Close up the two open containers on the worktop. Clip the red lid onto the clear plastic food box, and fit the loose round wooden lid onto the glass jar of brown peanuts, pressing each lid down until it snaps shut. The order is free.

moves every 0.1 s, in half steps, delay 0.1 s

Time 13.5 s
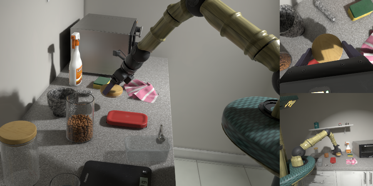C525 R480633545449583521538500593099e557527507

R479428427500490498500
R476436422500490500500
R476444416500490500500
R474452413500490500500
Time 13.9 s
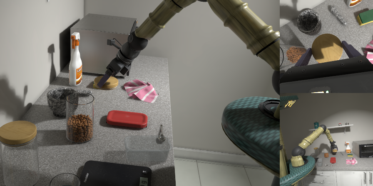C525 R475619528448584517530500595099e556514494

R474456413500492500500
R478464422498492500500
R483472436500494500500
R487480453500496500500
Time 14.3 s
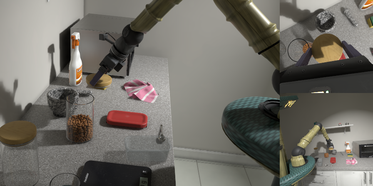C525 R470612511447584514525500597099e554507482

R491486469500496500500
R496492484
hold
hold
